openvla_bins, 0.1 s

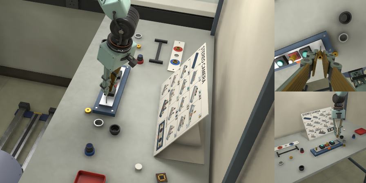R -119 -17 1393, -23 62 75, -65 47 -60, 15. Base. Camera 1851, 8 -74 -67

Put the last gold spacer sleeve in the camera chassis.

128 129 129 128 128 128 0 128 128 128
